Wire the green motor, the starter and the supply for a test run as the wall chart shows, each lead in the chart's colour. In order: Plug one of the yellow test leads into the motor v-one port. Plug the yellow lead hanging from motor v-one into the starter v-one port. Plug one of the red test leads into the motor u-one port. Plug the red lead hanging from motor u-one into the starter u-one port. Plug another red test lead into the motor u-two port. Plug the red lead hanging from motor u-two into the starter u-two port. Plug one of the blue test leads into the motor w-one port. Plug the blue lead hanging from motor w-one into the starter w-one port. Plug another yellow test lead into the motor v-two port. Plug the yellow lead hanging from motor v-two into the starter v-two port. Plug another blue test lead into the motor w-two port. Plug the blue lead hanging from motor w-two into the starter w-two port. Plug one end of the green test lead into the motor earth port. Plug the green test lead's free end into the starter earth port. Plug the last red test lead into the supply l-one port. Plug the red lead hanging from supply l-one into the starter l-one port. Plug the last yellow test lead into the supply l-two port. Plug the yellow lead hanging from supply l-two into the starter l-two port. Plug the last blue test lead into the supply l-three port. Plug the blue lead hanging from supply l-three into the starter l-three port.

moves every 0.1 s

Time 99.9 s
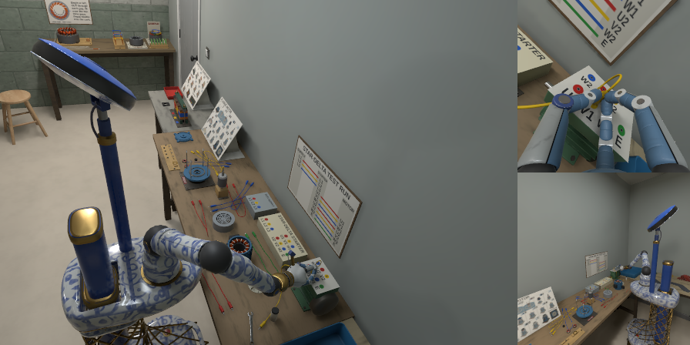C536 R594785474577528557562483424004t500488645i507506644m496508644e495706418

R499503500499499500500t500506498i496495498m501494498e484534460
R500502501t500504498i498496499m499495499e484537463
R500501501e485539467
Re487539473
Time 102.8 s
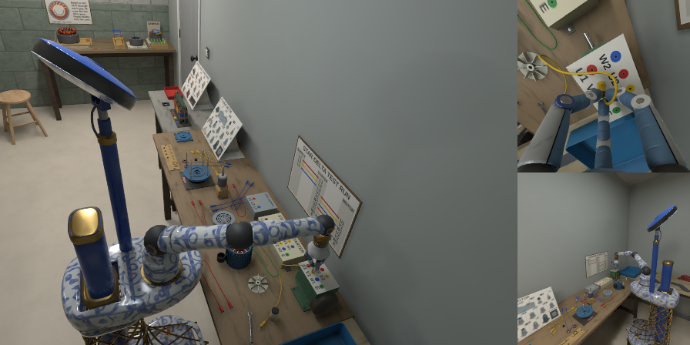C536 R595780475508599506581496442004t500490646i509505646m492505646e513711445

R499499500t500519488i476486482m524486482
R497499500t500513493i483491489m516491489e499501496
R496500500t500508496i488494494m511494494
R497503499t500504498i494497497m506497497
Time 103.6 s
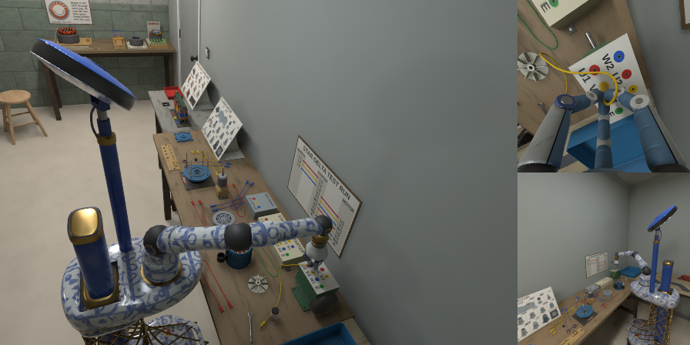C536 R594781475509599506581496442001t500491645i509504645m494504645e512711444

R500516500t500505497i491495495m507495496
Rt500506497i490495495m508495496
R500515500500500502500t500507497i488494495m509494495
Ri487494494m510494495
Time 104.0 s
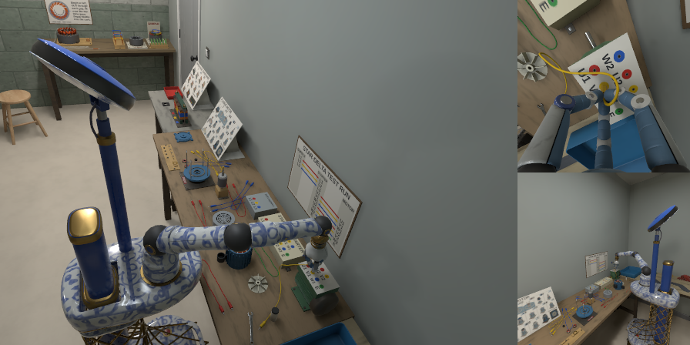C536 R594782475510599506581495442001t500491645i509504645m494504644e512711443

Rt500508496i486493493m511493494
R500515500t500509495i485493492m512492493
R499516499t500510495i484492492m513492492
R498517499i483491491m514491492
R500517498t500511494i482491490m515491491
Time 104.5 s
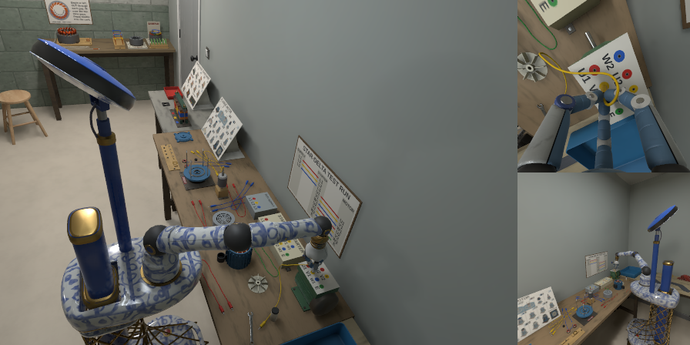C536 R593782475510599506581495442001t500492645i509504645m495504644e512710443

R502517499t500512493i481490489m515490489
R503516501t500513493i480490488m516490489
R501516503i479489487m517489488
R498512503t500514492m518489487
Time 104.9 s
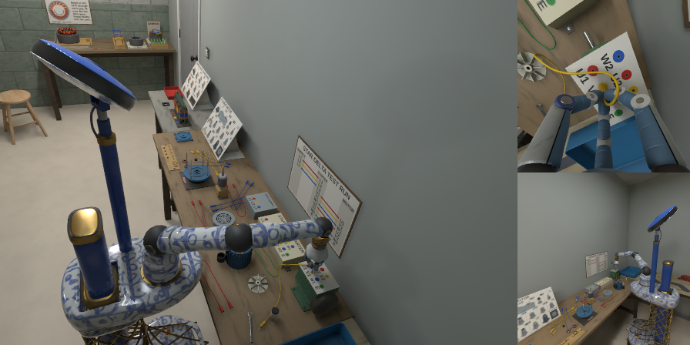C536 R594783475509599506581496442000t500492645i509504645m495504644e513711444

R497512503t500515491i477488485m519488486
R498511501
R499510500t500516490i476487483m521487484
hold
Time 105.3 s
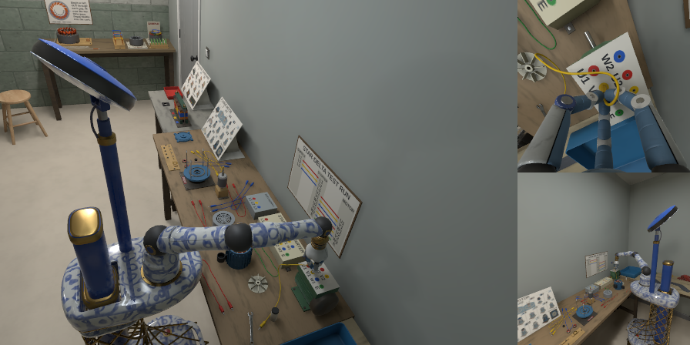C536 R594783475509599506581496442000t500492644i509504645m495504644e512711444

hold
R499505500t500514491i477488484m519488485
R500499500t500505496i487494492m509494493
R500487500t500492501i503502500m493503500
R497475498500501500500t500486502i510507502m486507502
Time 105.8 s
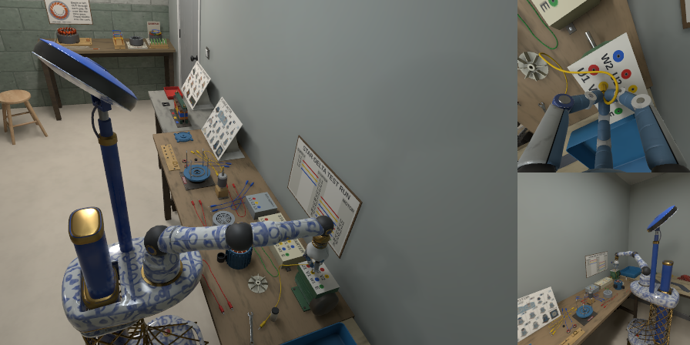C536 R594781475508600506581497442001t500490644i509505645m495504643e512711444

R488469490501506500500t500485503i512508502m484509504
R480475481502511500500t500491502i511507502m489506503e479478478
R473495473504515501500t500498500i506503500m496502501
R470513470505517501500i501500500
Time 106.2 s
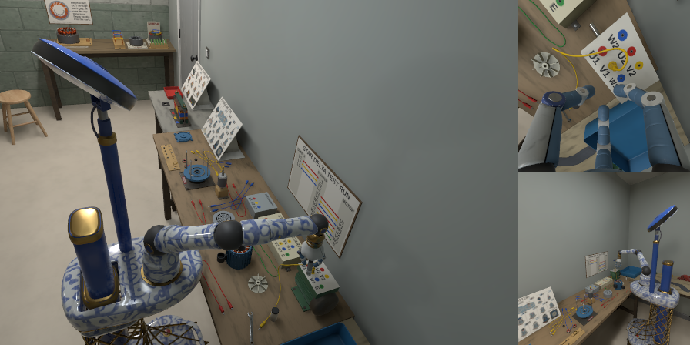C536 R585773467509599508570499429032t500477647i522513647m480512647e504702437

R479514480504512501500i498499500
R492506492502505501500
hold
hold
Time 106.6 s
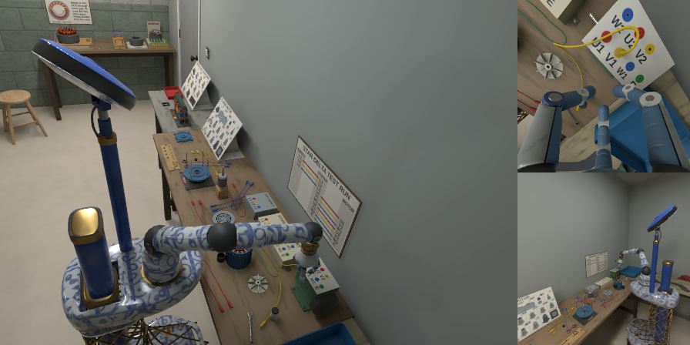C536 R582776463510599510564501424030t500478646i520512647m480512647e499699431

R485510486503508500500t500502501i497498500m503498500
R471521473505517499500t500504501i495497500m505497500
R464525465506522498500t500505500i495497500e464485471
R465525466507523497500t500506500i495497500m505497500e463487473
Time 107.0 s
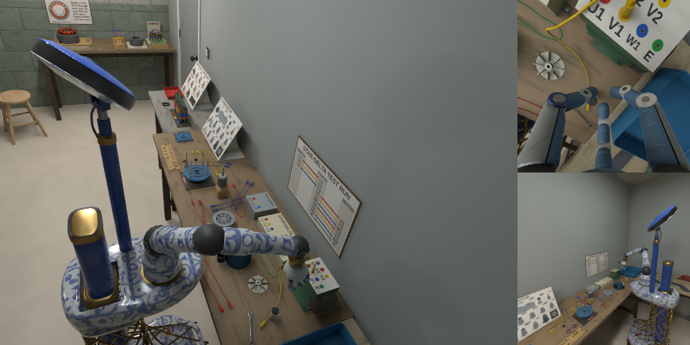C536 R570784453515598513544505411020t500482647i516509647m484509647e490695424

R465525466508523497500t500506500i495497500m505497500e463489477
R465525466508522497500t500505500i495497500m505497500e465490482
R465526467507521498500t500506500i494497500m505497500e469493485
R466527468505520498500t500506500i494497500m505497500e474495487
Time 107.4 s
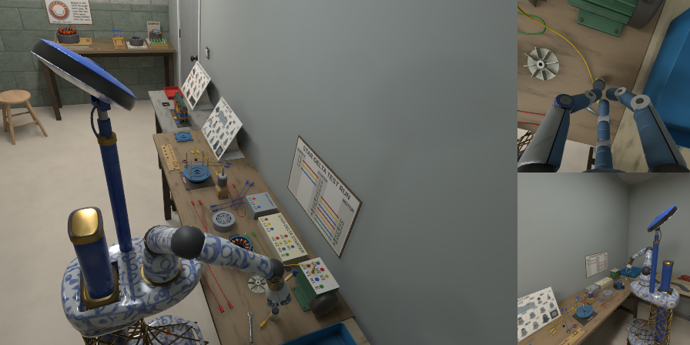C536 R556795439524595517514514402006t500489647i510506647m490506647e475690416

R467529469503518498500t500506499i494496499m505497499e479496491
R470531471502517498500t500506499i495497499m505497499
R479538477502514499500t500504498i494496497m505497497
R490542486501510499500t500504498m506497497
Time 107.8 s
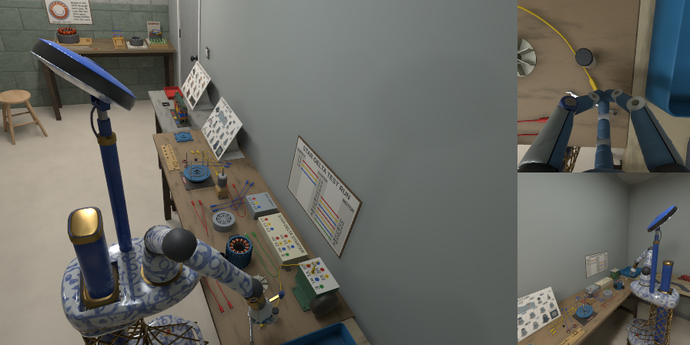C536 R546807428530594514494517402000t500493647i507504648m493504647e470690413

R500538495500505499500t500504498i494496496
R506529501
R507523503
R507520503
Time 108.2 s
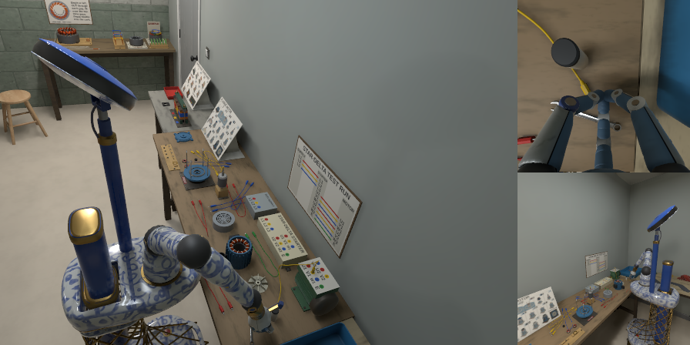C536 R547821427531594513490517402000t500493647i506504647m493504647e480696413

R505515502
R503509502
R499503506
R495500511
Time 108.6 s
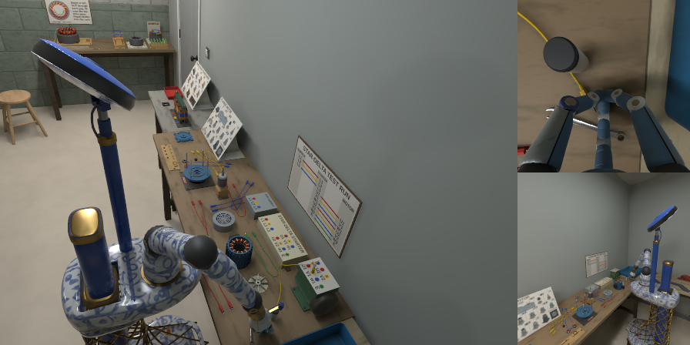C536 R548826429531594513490517402000t500493647i506504647m493504647e484698415

R494500513
R493500513
R494500513
R493500514
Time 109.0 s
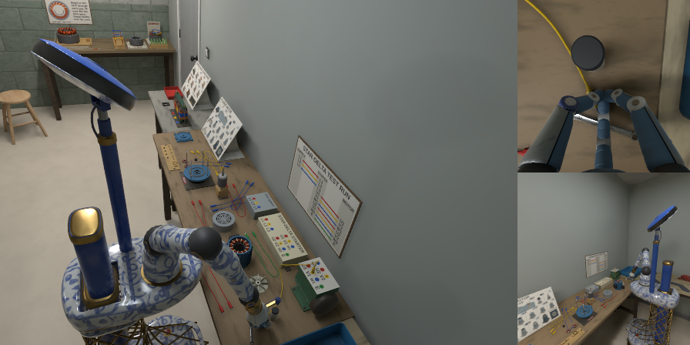C536 R546826434532594512490516402000t500493647i506504647m493504647e487695421

R493500514i495497497
R493499513
R493500513
R494500514t500512493i484491489m516491490
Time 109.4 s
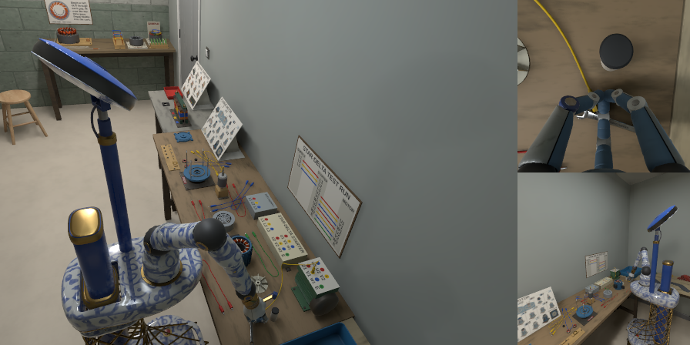C536 R543826441532594512490516402000t500493647i506504647m493504647e489692427

R494500514t500522486i473484478m526485479
R494499512t500527481i467480469m532481470
R494496507t500524484i470482473m529483474
R496492502t500518489i477486482m523487482
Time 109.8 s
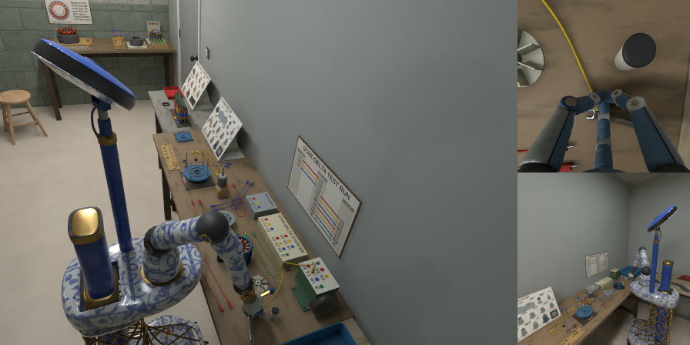C536 R541825445532594512490516402000t500495646i505503646m495503646e491690432

R495485499t500512493i483490489m516491489
R493479497t500515491i480488485m520489486
R490473496t500518488i476486481m523487482
R490472496t500521487i473484478m526485479
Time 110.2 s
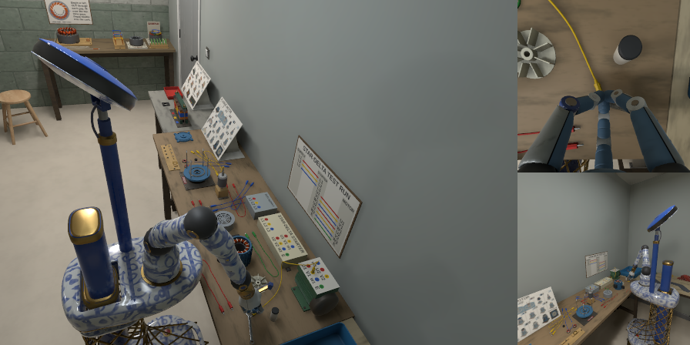C536 R537815444532594512490516402000t500495646i505504647m495504646e482684430

R493481497t500523484i471482474m528483475
Rt500525482i468481470m531482471
Rt500524483i470482472m530483473
R501500499t500518488i476486480m523487481
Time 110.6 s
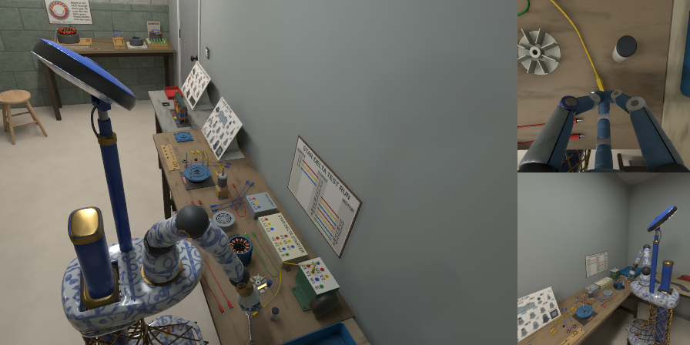C536 R536812443532594513490516402000t500495646i505504646m495503646e476682429

Rt500511493i484491488m516491489
R500500500t500504497i492496495m508496495
R500500501500499501500t500501498i496498497m503498497
R502498502497494502500t500497499i501501499m498501499e499501496
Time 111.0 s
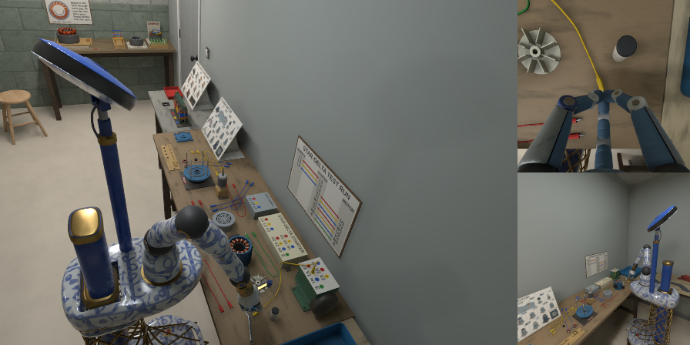C536 R536811443531594513491516402000t500492646i506504647m493504646e476682428

R504495503494487502500t500489500i509506500m491505500
R506493504492480504500t500484501i515509501m486508501
R507492504491476505500t500486501
R507492504491474506500i508504500
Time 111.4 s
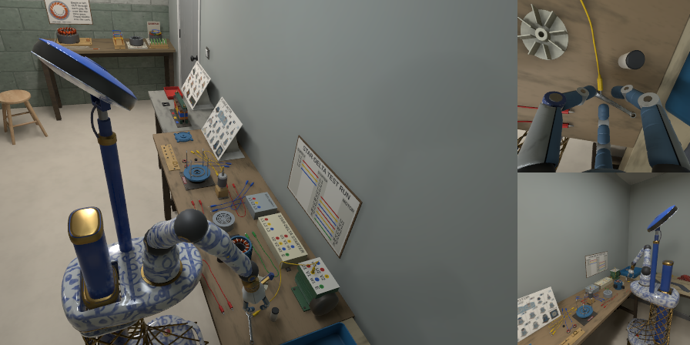C536 R538809445522597509520505402029t500477646i519512647m481511647e476683426

R507493505491473506500t500498500m497502500
R507495505492473507500
R507497504493473507500t500501500
R507499503494472507500
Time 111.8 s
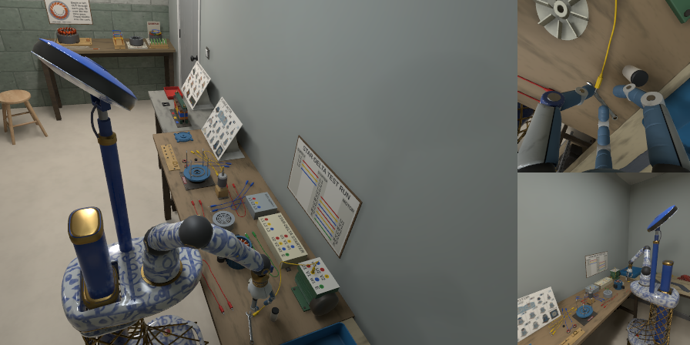C536 R541807447509599504557498418032t500476646i521512647m479512647e479687423

R506501503494473507500i500499500m501500500e514515493
R504502502496478506500t500501500i499499500m501499500
R503502501497485505500
R502500501498492503500
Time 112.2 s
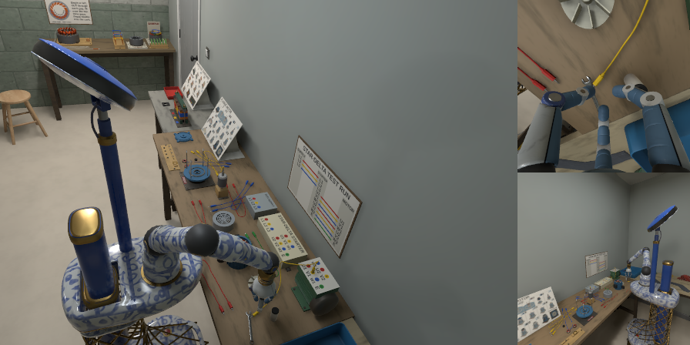C536 R542808447500600500578500437030t500477646i520512646m480511647e484693421

R501500501
hold
hold
R499510500
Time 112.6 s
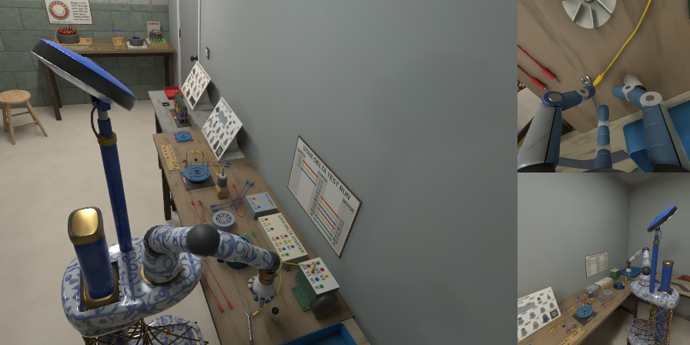C536 R542808447500600500578500438030t500477646i520511646m480511647e485693421

R498521501501499500500
R498527501
R498526501
R498525501500500499500e512513498
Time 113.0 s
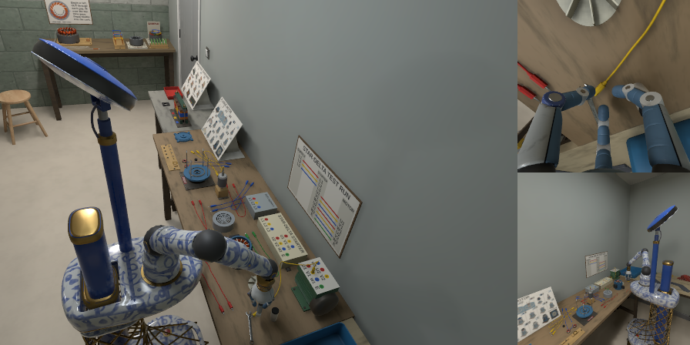C536 R542819448499600501579501438030t500477646i520511646m480511647e490698421

R499524500e511514498
R500520500e510512499
R500515501
R500511500
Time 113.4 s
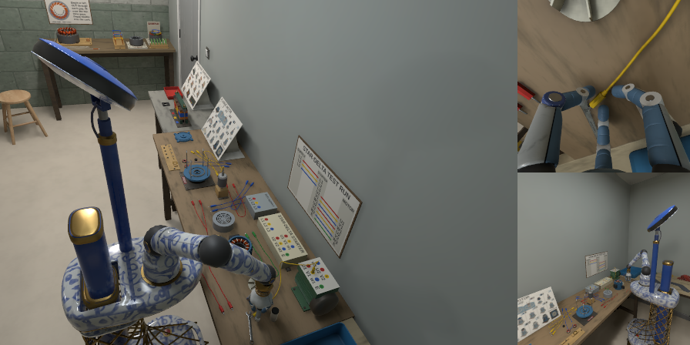C536 R542826448500600500579500438029t500477646i520511646m480511646e494703420

R500509500
R500510500m500501501
hold
Rt500504499i494496498m506497498
Rt500509497i488493495m512494495
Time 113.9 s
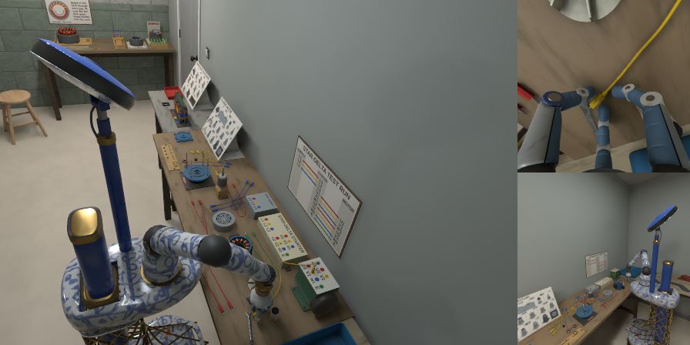C536 R541827448500600500579500438025t500478645i517510645m482510645e495703421

Rt500515494i481489490m519489490
R500509500t500521490i476486484m524486484
R499508500t500520490i479487484m522487484
R499506500t500518492i484489488m518488487
